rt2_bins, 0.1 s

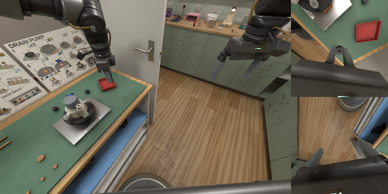R 425 -318 1125, 0 0 -100, 0 100 0, 110. L 574 147 1016, -1 0 -100, 100 6 -1, 23. Camera 129 -5 1360, 67 -4 -74, -6 -100 0

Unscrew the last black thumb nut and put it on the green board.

0 128 128 128 128 128 128 0 136 112 118 128 128 95 212
